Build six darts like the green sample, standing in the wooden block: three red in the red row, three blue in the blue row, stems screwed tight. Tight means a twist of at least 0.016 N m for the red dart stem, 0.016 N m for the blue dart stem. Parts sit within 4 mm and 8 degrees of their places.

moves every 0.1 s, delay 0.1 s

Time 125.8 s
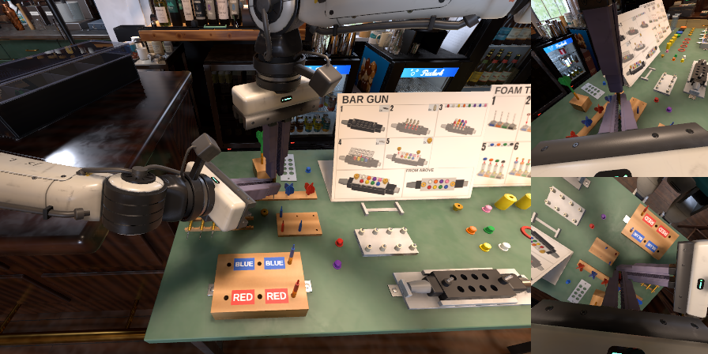C543 R505573332500600500404500473006e568496291 L506583332564550558567500426007e392525287

R500500501500558500500
R500500500500559499500
R500500500500559499500
R500500500501558499500
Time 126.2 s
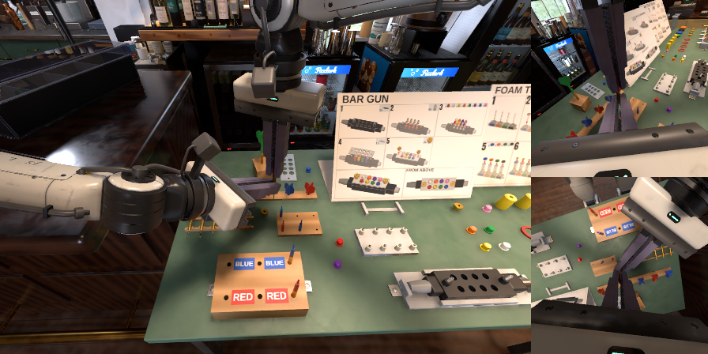C543 R505573332500600499419500559006e564490288 L506583332564550558567500426007e392525287

R500500500501558500500e487485489
R500500500500554500500
R500500500500534500500
hold
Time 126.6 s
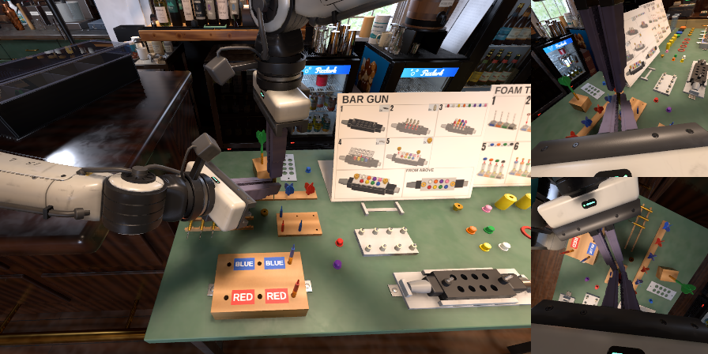C543 R505573332500600500487500599006e559485284 L506583332564550558567500426007e392525287

hold
hold
R500500500500500500510
hold
hold
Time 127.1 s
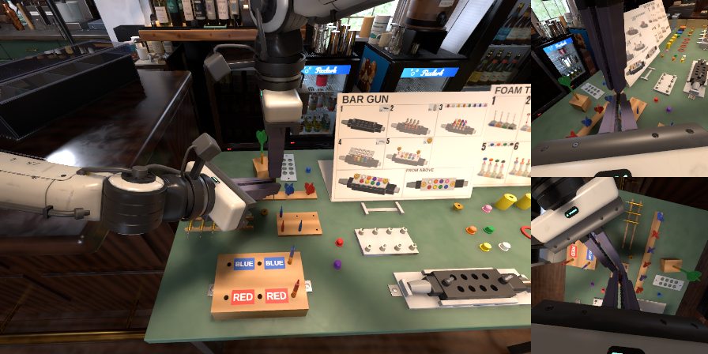C543 R505573332500600500491500600006e559485284 L506583332564550558567500426007e392525287

hold
hold
hold
R500500500500486500500e507507507
R500500500500463500500
